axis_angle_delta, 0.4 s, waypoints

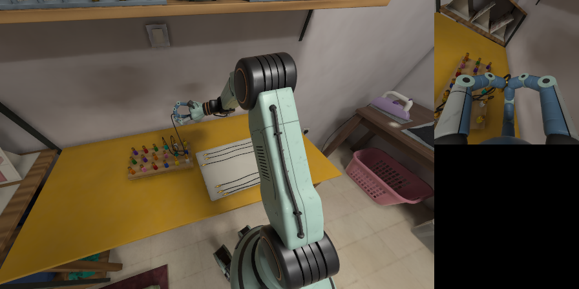R 613 23 284, 54 81 -24, 84 -54 7, 4, tips 0 -10 131, 8 7 132, -4 8 131. Base. Head -34 49. Camera 38 166 713, 55 -37 -75, -56 -83 0

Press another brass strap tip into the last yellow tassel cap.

position: 2.9 -2.3 -10.0; rotation: 0.47 -0.68 -0.56 10.8; gripper: 0.0; thumb: 0.0 1.3 -0.8; index: -1.5 -1.1 -1.4; middle: 1.2 -1.2 -1.4
base: 0.0 0.0 0.0
head: 0.1 0.0
